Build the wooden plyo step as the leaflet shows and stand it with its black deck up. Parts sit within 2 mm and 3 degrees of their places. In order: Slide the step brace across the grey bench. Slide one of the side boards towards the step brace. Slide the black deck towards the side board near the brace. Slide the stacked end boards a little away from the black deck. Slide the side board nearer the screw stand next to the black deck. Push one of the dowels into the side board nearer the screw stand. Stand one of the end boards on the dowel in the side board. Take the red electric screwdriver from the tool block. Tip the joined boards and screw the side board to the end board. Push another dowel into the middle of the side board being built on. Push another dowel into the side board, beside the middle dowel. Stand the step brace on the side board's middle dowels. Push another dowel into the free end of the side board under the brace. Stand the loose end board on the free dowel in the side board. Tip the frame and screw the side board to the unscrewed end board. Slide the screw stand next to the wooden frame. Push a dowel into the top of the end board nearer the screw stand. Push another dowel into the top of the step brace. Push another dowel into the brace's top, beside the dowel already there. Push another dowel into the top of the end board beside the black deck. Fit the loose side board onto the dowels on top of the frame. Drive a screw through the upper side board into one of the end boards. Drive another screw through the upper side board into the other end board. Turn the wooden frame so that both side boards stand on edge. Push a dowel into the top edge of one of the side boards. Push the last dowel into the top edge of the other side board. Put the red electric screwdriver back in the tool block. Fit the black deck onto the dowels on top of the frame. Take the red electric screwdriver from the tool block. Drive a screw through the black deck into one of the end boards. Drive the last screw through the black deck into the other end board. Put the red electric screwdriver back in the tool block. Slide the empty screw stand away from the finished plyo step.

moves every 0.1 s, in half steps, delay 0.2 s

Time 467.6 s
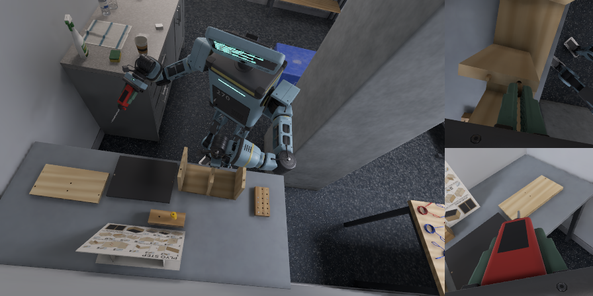C560 R406722433453557433418500558042e439754515 L527755367501600500511500599006e603709354

L500518500
L500520500
L500524500
L502528499
L502522499
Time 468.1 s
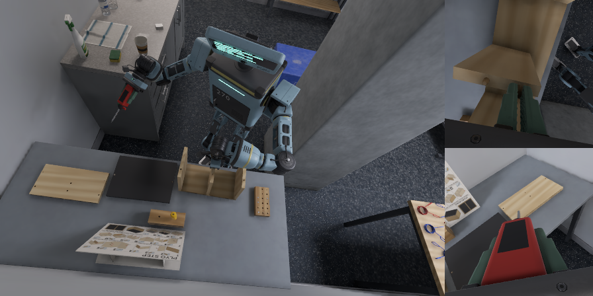C560 R406722434453557433418500558042e439754515 L527759367500600500511500599006e603711355

hold
hold
L502514499
L502510499500500500514
L500502500
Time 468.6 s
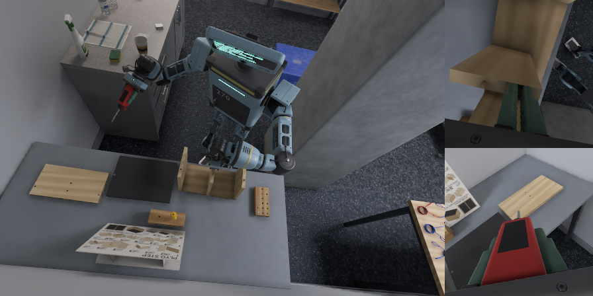C560 R406723434453557433418500558042e439754515 L527760367500600500511500599006e603712355

L500498500
L498492501
L500492500
L500486500
L499480498
